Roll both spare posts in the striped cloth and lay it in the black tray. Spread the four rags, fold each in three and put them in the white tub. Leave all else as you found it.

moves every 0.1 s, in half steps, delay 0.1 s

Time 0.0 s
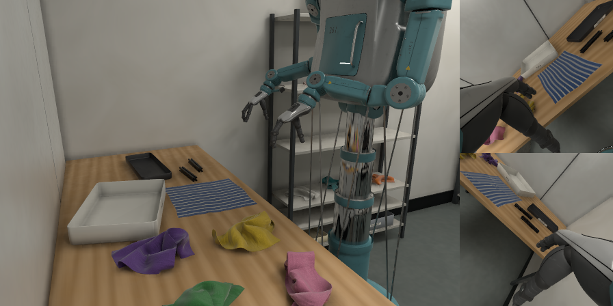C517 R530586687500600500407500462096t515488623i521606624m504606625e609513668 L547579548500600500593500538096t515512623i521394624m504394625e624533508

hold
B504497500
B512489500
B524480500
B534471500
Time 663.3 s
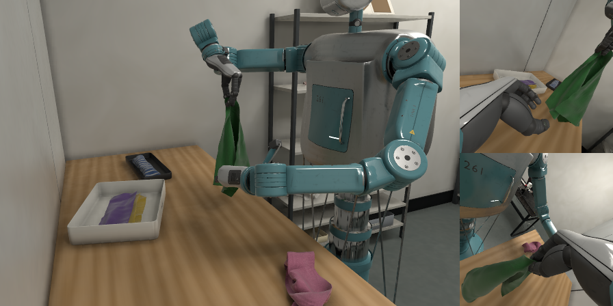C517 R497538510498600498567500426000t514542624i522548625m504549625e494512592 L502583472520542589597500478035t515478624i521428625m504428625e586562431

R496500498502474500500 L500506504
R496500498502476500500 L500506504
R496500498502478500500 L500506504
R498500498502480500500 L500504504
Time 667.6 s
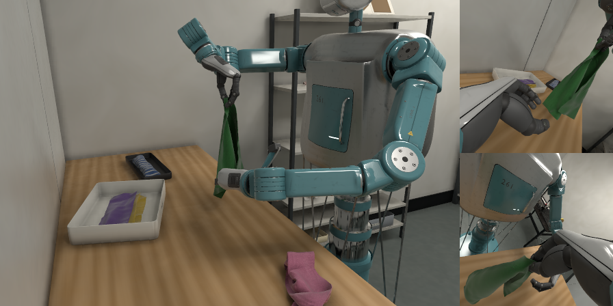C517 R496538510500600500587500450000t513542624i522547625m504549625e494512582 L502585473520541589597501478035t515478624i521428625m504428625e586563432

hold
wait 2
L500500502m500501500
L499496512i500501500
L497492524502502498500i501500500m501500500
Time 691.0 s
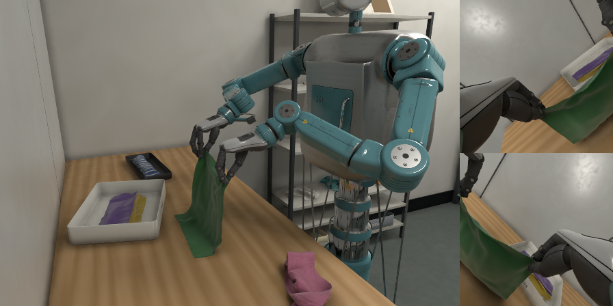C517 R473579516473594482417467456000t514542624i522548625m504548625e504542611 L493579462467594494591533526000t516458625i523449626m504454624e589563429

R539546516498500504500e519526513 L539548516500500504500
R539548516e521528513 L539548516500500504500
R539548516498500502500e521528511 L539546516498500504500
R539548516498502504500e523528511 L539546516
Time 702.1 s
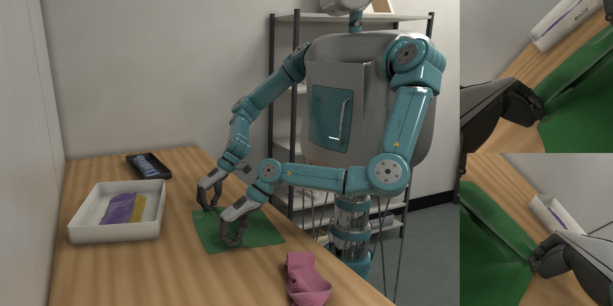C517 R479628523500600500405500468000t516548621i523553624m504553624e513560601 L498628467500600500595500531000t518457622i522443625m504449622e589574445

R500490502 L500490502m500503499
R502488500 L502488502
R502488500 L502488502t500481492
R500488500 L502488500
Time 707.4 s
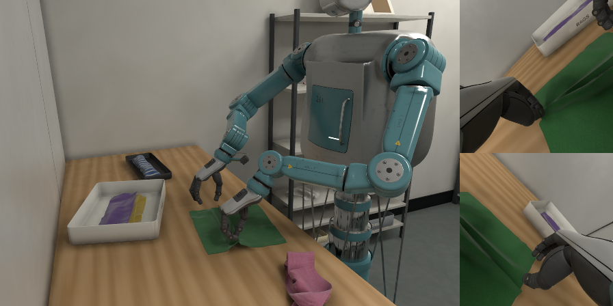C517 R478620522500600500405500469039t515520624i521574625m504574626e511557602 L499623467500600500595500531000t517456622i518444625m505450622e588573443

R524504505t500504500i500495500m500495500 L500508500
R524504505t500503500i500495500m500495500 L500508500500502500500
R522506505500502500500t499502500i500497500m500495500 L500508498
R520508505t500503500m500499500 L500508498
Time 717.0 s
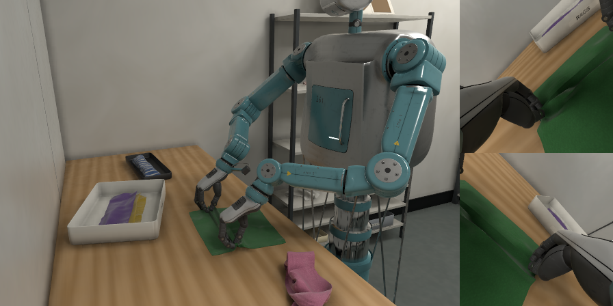C517 R478628521500600500405500469000t516543622i520557624m504558624e513560599 L498628466500600500595500531000t516458622i520443625m504445623e588573444

R500498500i500486494 L500498500
R504488502m500493497 L504488502i500516494
R508474504 L506474502500500502500
R510468503500500502500 L510468503t502481492
R512468503 L512468503498500502500m501505498
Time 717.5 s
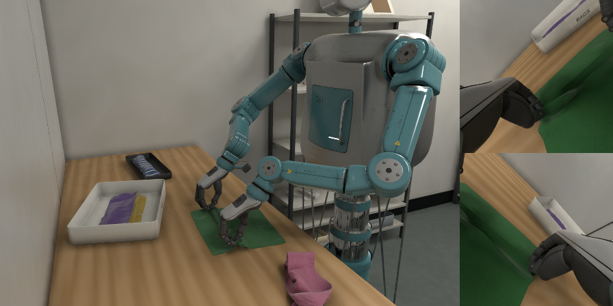C517 R479626521500600500405500469000t517543622i522557625m504558624e513560600 L498626466500600500595500531000t516458622i519444625m504446623e589573443

R516470503498500502500t501518492e493490512 L514470503
R518470505498500502500i498485494 L516472505500500502500t502480491i500516493m501506498
R522472507500500502500 L518472505500500502500
R524474507500500502500m501496499 L520474505498502504500
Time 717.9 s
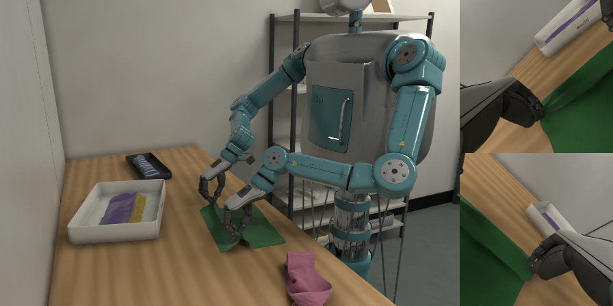C517 R482619522498600499405498469000t517544622i522557625m504554623e512558603 L501619467498600500595502531000t516458622i519443625m504446624e591573441

R524478507500500504500t502518492 L522476507i501517493
R526480509498502504500 L526480509498500502500
R530484508 L526482509498500504500m500506497
R530484508498500504500t502519491m500495498 L526484509
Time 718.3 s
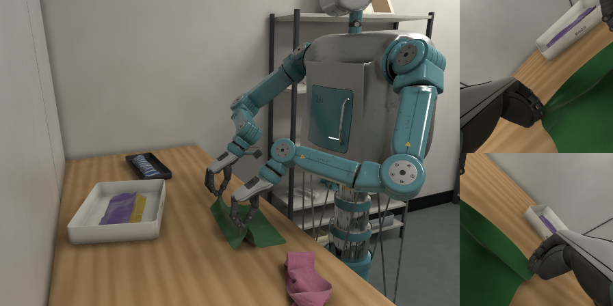C517 R487614523495600498405495470000t516544622i521557625m505554623e512558605 L506614468496600498595505530000t518458623i522444625m505447624e595573439

R530488508500500504500i499484493 L528488509500502504500
R531490510500502504500 L528490507500502504500m500505498e523498489
R533494510500502504500 L530494508498500504500e524498491
R532498508498500504500 L528498509498500504500
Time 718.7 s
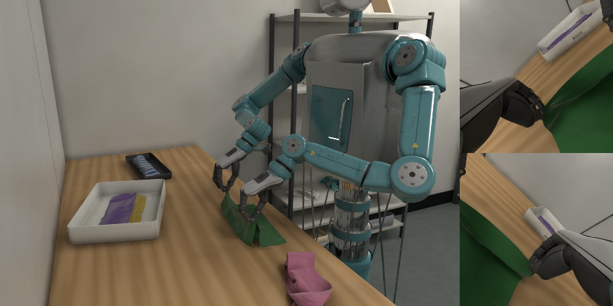C517 R493612525493600498405493470000t516544622i520557625m504554623e514559607 L511611470493600498595507530000t518458623i523444625m504448623e600573438

R532502508498500504500 L528502509498502504500t500479491
R533504510498500504500 L528504509
R533506510500502504500e508508504 L528506509498500504500i497517493
R530510508500502504500 L528510509498500504500
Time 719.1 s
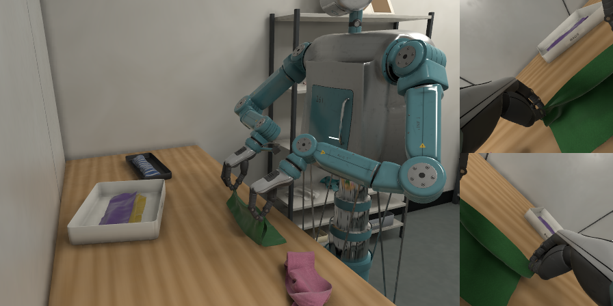C517 R500611527490599497405490471000t516544622i520557625m504554623e516561609 L517611471490599497595511529000t518458623i523443625m504449623e605574437

R528514507498500504500 L526514509498502504500i498518492
R528516507498500504500 L524516507i499519492m501505498
R526520509 L524520507500500504500t501479490
R524522507500502502500 L522522507500500504500
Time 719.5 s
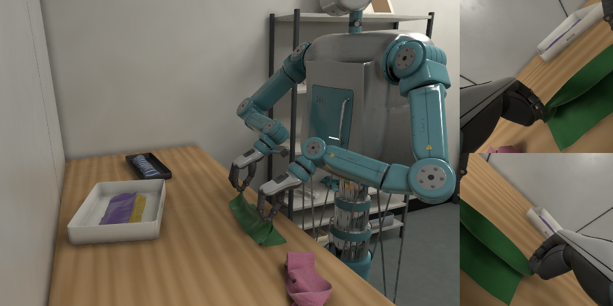C517 R506614529487599496405486472000t516544622i520557625m504554623e519563609 L523614473487599496595514528000t518457623i521443626m504449623e611574437

R522524507500500502500 L520524507
R520526505498500504500 L518526505498500502500m500504498
R516528505 L514528503
R514530505 L514530503498502502500
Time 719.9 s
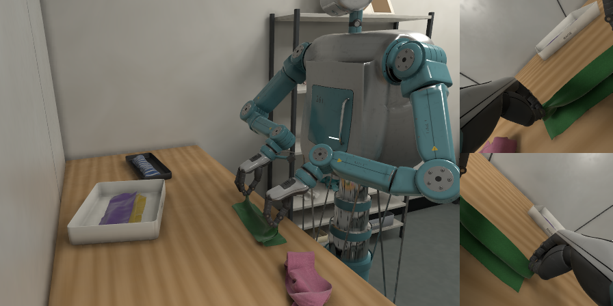C517 R511619530485599495405484472000t516544622i520557625m504554623e522566610 L527619475485599496595516528000t518457623i518443625m505450623e616575438

R512530503 L510530503
R510528503500500502500e506506496 L508528504500500502500
R506518502 L504518502
hold
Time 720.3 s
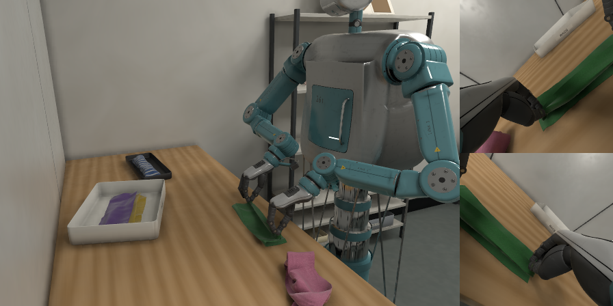C517 R513624531484599495405483472000t516544622i520557625m504554623e525568610 L529624475484599495595517527000t518457623i518443625m504450623e619576439

hold
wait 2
R498502500500500496500t501514494i500488495m500497499 L500502498502500496500t500481491i502517493m500503498
R498502500502500494500t501511495i501489496m500498499 L498504498502500494500t499491496i502510496m500499500
R496502500502500494500t501507498i501492498m500499500 L498504498502500494500t498503500i502502499m500494501
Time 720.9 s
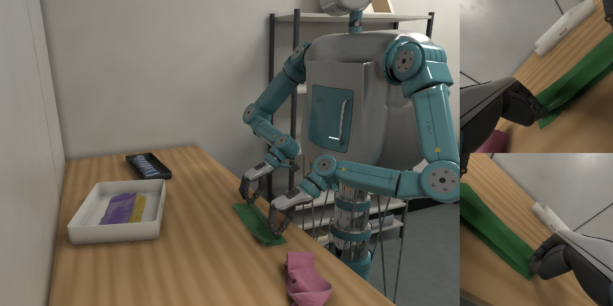C517 R514626531484599495405484472000t516544622i520557625m504554623e525568610 L530626475484599496595517528000t518457623i519443626m504450623e619576439

R498502498502500494500t500497500i501498499m500503501 L498502500502500494500t496507501i501499500m500493502
R498504498502500494500t499491502i500502500m500506502 L498502500502500492500t496510502i501497500m500490502
R498504498502500492500t499491502 L496504500502500492500i501496500m500494501
R498504500502500492500t499489502i500506501m500506501 L498504500502500494500t499506501i500496500m500495501
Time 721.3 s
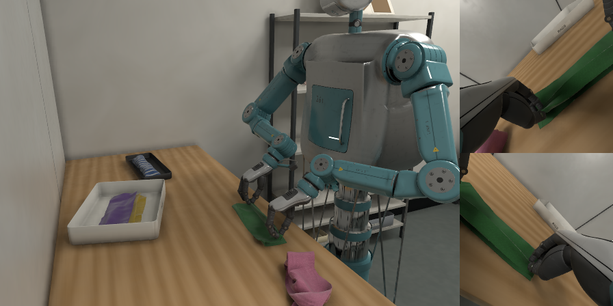C517 R514626531489599497405488472001t516541623i521556625m504556624e524568609 L530626475489599497595512528006t515463624i521442625m504442625e617576439

R498502500502500494500t499494501i500504501 L498502500502500494500t500502500m500498500e488496493
R500502500502500496500t500497500 L498500500502500496500
hold
R500500500
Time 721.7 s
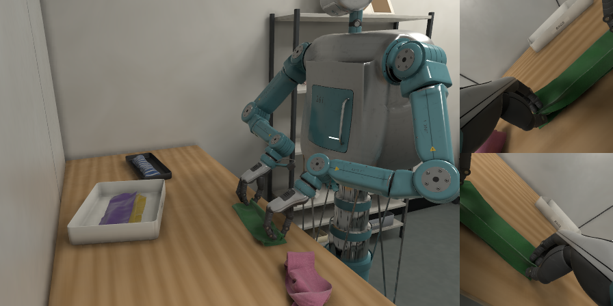C517 R513627531493600498404493472015t515532625i521562626m504562625e523567609 L529627475493600498596507528015t515468625i521439625m504438625e615575438

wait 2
R500502500t500501500i500499500m500499500 L502502500t500499500i500501500m500501500
Rt500503500i500497500m500497500 Lt500498500i500502500m500502500
Rt500504499i500496499m500498499 L502502500t500496499m500501500
Rt500502500i500497500m500498500 Lt501492498i500504499m500502499
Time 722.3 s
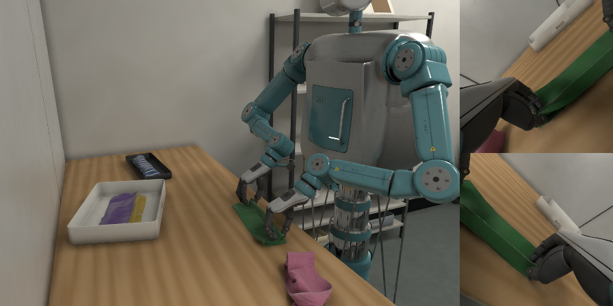C517 R513627531493600498404493472014t515532624i521561626m504561625e523567609 L530627475493600498596507528013t515467625i521439625m504439625e615575438

R502500500t500502499i500497499 Lt500499500i500501500m499500500
Rt500506498i499495498m500498499 L502500500t501496499i500503499m500501500
Rt501512496i499492497m500496498 Lt501492497i500506498m500503499
Lt501488496i500508497m501504498
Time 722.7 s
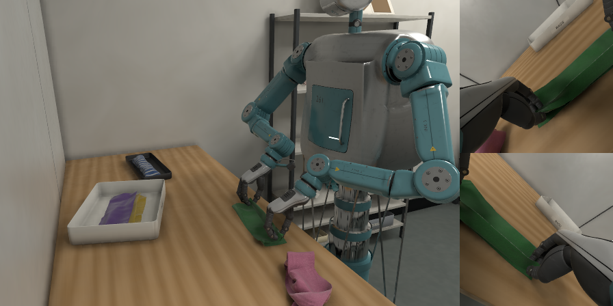C517 R514627531493600498404493472007t515536623i521556625m504559625e523567609 L530627475493600498596507528007t515463624i521442625m504440625e615575438

Rt501509497i500495498m500497499 Lt501489496i500507497m500504498
Rt501512496i500492497m500497499 Lt501488496i499508497m500504499
R500500502t502515494i500491496m500496498 Lt501485494i499511496m500504499
Rt502516493i499489495m501495498 L502500502t502482492i499513495m500505498
Ri499489496
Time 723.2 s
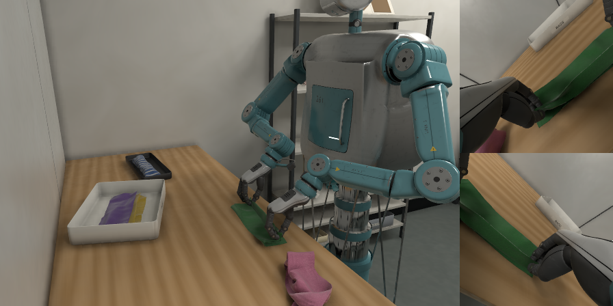C517 R514627531493600498404493472000t516541622i521554624m504555623e523567609 L530627475493600498596507528000t516459623i521444624m504443624e615575438

Rt501515494i499490496 Lt501483493i499512495
Rm500497499 Lt501484494m501504499
R502502500t501519492i499487494m500495498 Lt502481492i498514495m501505499
Ri499486494 Lt502480491i498515494m501505498
Rt502520491 Li499516494m500506498
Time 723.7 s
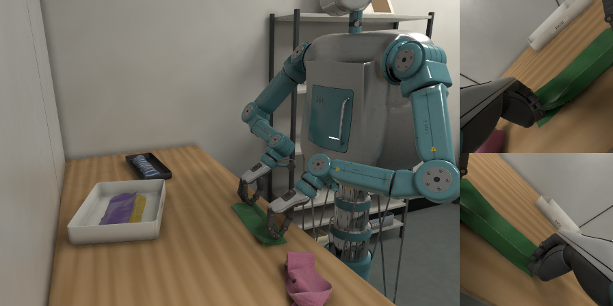C517 R514627531493600498404493472000t516541622i522554624m504554623e523567609 L530627475493600498596507528000t516459623i521444625m504445624e615575438

Lt502479490
Ri497486494m500496498 Li500516493
Lt502478490i498516493
hold
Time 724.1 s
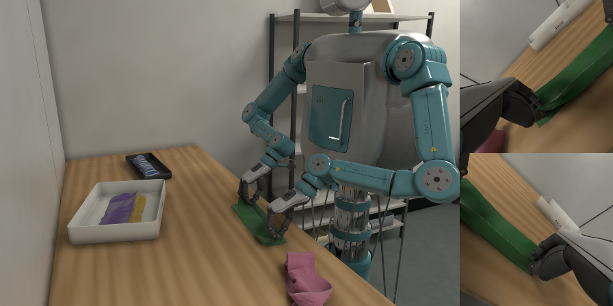C517 R514627531493600498404493472000t516542622i523554624m504553623e523567609 L530627475493600498596507528000t516459623i522444625m504446624e615575438

Ri498485494
Rm500496499
Lm501505497
R500500500t503520491
Rt503521491i500485493m501496498
hold
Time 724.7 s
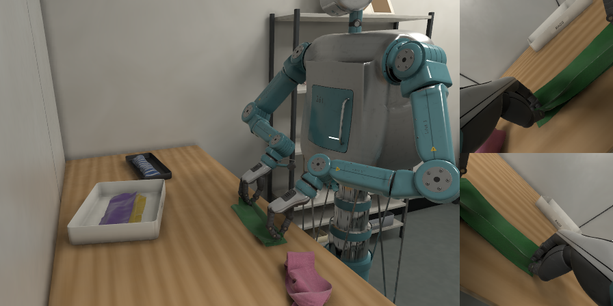C517 R514627531493600498404493472000t515541622i520554625m504552623e523567609 L530627475493600498596507528000t515459623i519444625m504446624e615575438

R494490498500500502500 L496490498
R488476497m500495498 L490476495500500502500
R482464493498500504500i498484493 L482464493498500504500
R480460493 L480460493498500504500
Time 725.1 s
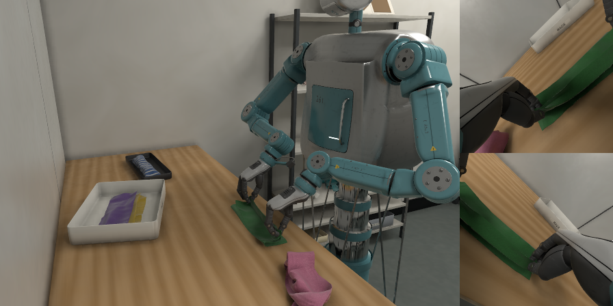C517 R512624530492600498404492472000t516542623i521554625m504552623e523567609 L529624475492600498596508528000t515459623i519444625m505446624e615575438

R478456493498500504500 L478456493498500504500
R476454493498500504500e480482495 L478454493498500504500
R476452491500500506500e478482493 L476450493498500504500
R474448491500500506500e480482493 L474450491500500504500
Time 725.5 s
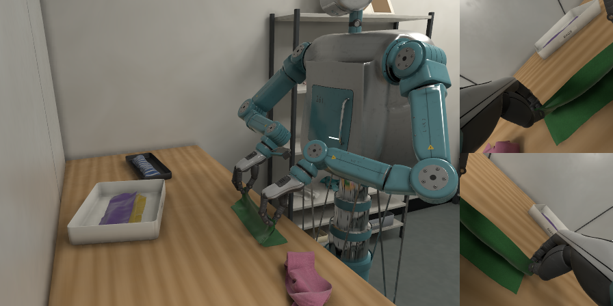C517 R507615529489599496405489472000t514542623i519554625m504552623e520564609 L524615473489599497595511528000t515459623i519444625m505446624e611574437

R474446491498500504500e480482493 L472446491498500506500
R474444491498500504500 L472446491498500506500
R474444491498500504500 L472442491
R472442491498500506500 L472442491498500504500i501517493
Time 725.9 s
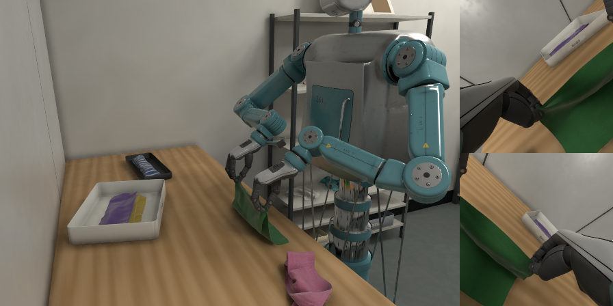C517 R502603527486599496405485472000t514542623i519554625m504552623e515560608 L518604472486599496595515528000t515459623i519444625m505446624e606573435

R470442492 L472442491498500506500e464486492
R472442491498500504500 L472442493e464484492
R472442491498500506500 L472442491498500504500e462484494
R472442491 L470440492498500506500m500505498
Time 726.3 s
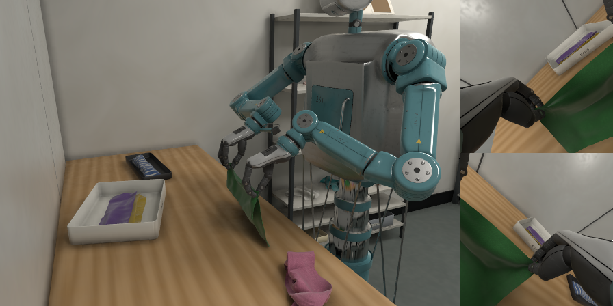C517 R496591525483598495406482472000t514542623i519554625m504552623e511556607 L512591470483598495594518527000t516459623i523445625m505446623e599570434

R472442491498500504500t504522490 L470442492
R472442491498500506500e479472489 L472444493498500504500
R472446491e479470489 L472446491498500504500
R472448491498500504500e481472489 L474446491498500506500
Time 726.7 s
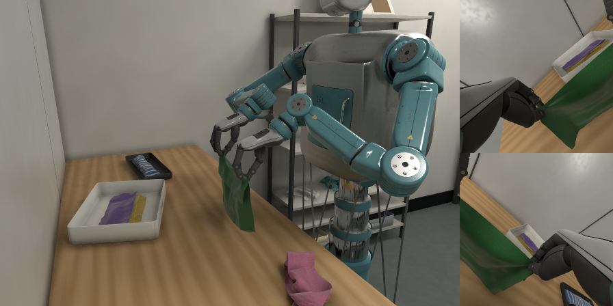C517 R490579524479598494406478473000t514542623i519554625m504552623e507551605 L506579468479598494594522527000t516459623i523445625m505446624e591567434

R474450491498500504500 L474450491
R476452493498500504500 L476452493498500504500
R476454493498500504500 L476454493498500504500
R478458495498500504500 L478458493498500504500
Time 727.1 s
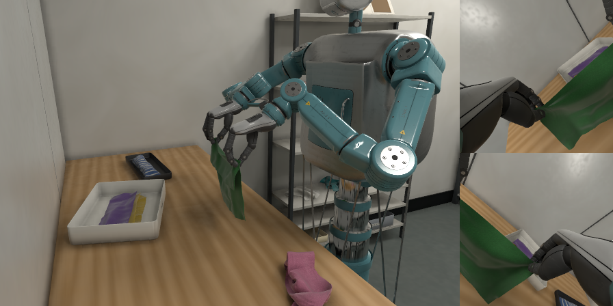C517 R484569522476597493407475473000t514542623i519554625m504552623e504546603 L500569467476597493593525527000t516459623i523445625m505446624e584563433

R480460495500500504500 L480462493500500504500
R482466495500500504500 L482466495500500504500
R488478495 L488476495
hold
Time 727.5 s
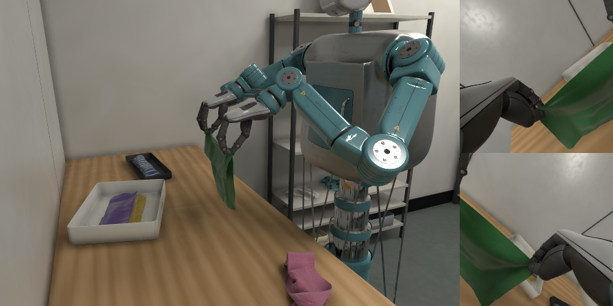C517 R480561521474596492408473473000t514542623i519554625m504552623e502542601 L496561465474596492592528527000t516459623i523445625m505446624e578560434

R500498500
R500498500
hold
hold
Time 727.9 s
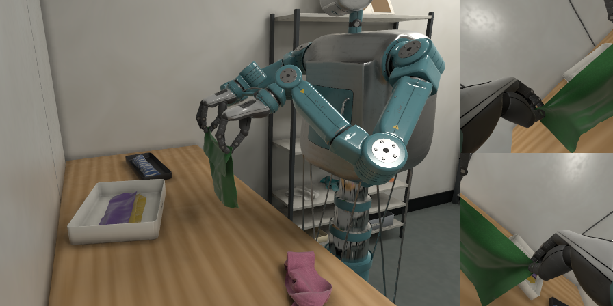C517 R480561521474596492408472473000t514542623i519554625m504552623e501542601 L496560465473596492592528527000t516459623i523445625m505446624e578560434

hold
hold
hold
hold
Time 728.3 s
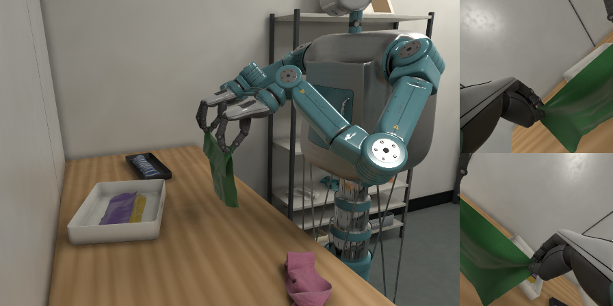C517 R480560521473596492408472473000t514542623i519554625m504552623e501542601 L496561465473596492592528527000t516459623i523445625m505446624e578560434

hold
hold
hold
hold
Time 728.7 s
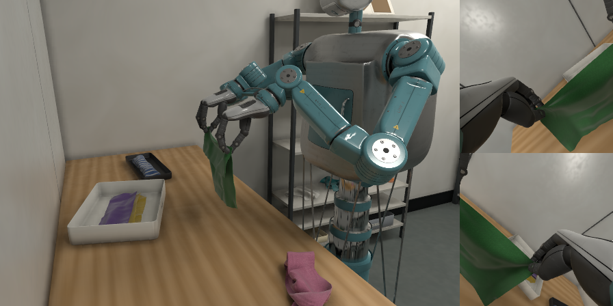C517 R480560521474596492408472473000t514542623i519554625m504552623e501542601 L496561465473596492592528527000t516459623i523445625m505446624e578560434

hold
hold
hold
hold
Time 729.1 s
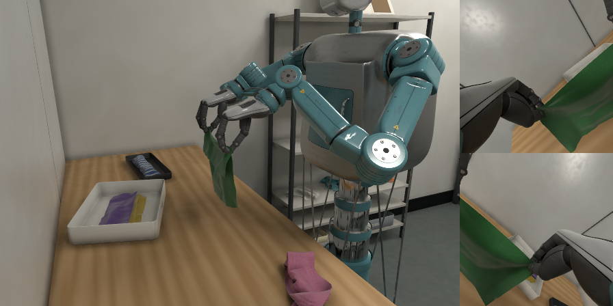C517 R480560521474596492408472473000t514542623i519554625m504552623e501542601 L496561465473596492592528527000t516459623i523445625m505446624e578560434

hold
hold
hold
hold
B503495497
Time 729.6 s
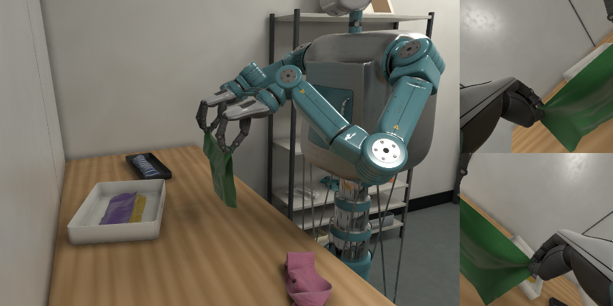C517 R480560521474596492408472473000t514542623i519554625m504552623e501542601 L496561465473596492592528527000t516459623i523445625m505446624e578560434

B510485491
B517472485
B523461479
B527453475
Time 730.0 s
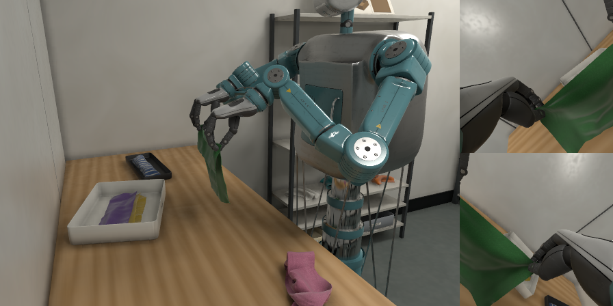C517 R471560530473596493407472476000t514542623i519554625m504552623e497542607 L486561474473596494593528524000t516459623i523445625m505446624e569560438

B529449473
B528450473
Rm501495498 B526455475
B522463479
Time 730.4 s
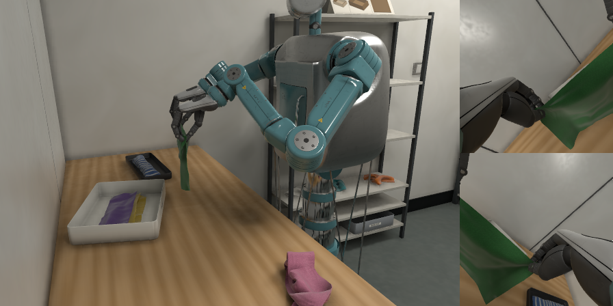C517 R451561557473596495405473484000t514542623i519554625m504552623e484542631 L461561500473596495595528516000t516459623i523445625m505446624e542560457

B516473485
B508486492
hold
hold
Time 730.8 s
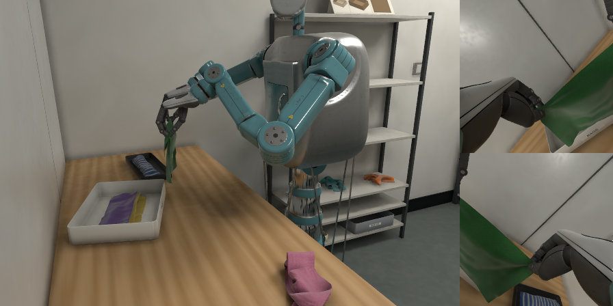C517 R443561571473596496405473487000t515542623i519554625m504552624e477542646 L450561513473596496595527513000t516459623i523445625m505446624e527560469

hold
hold
hold
R500500500
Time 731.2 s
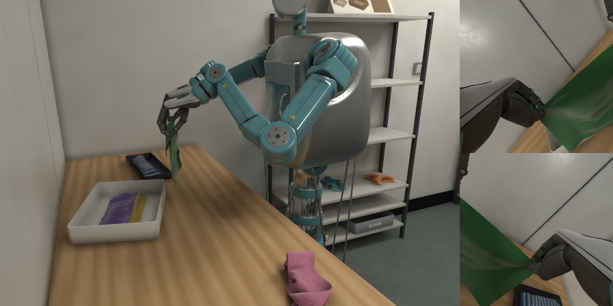C517 R443561570473596496405472487000t515542623i519554625m504552624e477542645 L451561512473596496595528513000t516459623i523445625m505446624e527560468

hold
hold
hold
hold
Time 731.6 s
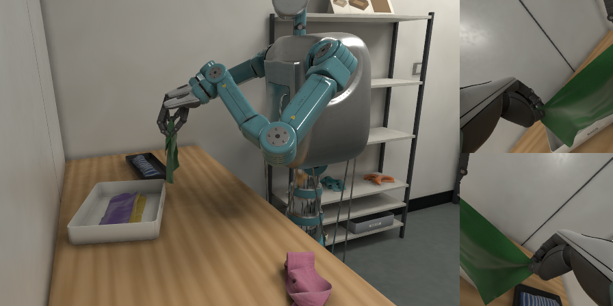C517 R443561569473596496405472487000t515542623i519554625m504552624e477542645 L451561512473596497595528513000t516459623i523445625m505446624e527560469

hold
hold
hold
hold
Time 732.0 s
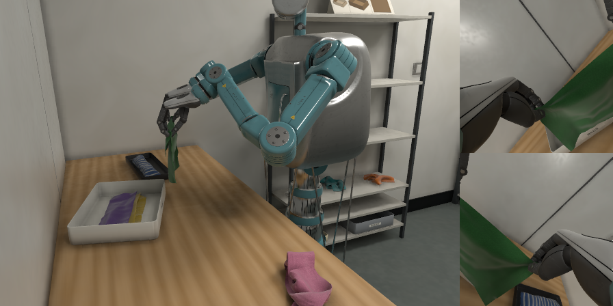C517 R443561570473596496405472487000t515542623i519554625m504552624e477542645 L451561512473596497595528513000t516459623i523445625m505446624e527560469

hold
hold
R491500484 L491502484
R484500469 L480506469
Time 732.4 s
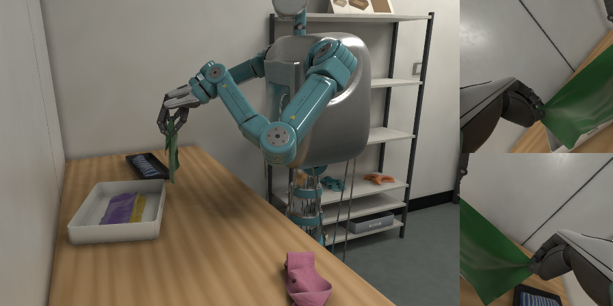C517 R443561569473596496405472487000t515542623i519554625m504552624e477542645 L451561512473596497595528513000t516459623i523445625m505446624e527560469

R478502459500502500500 L474510459500502500500
R476502459 L472512459
R474504459 L472514461
R474504461 L470516462500502500500
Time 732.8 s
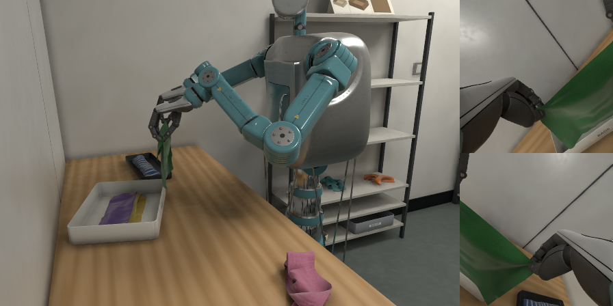C517 R439561561473596497405473488000t515542623i519554625m504552624e475542638 L445563504473596497595528512000t516459623i523445625m505446624e529559465

R472506463500502500500 L468518464
R470508466 L466520464
R468508470 L466524470500502500500
R467510474498502502500 L465526474
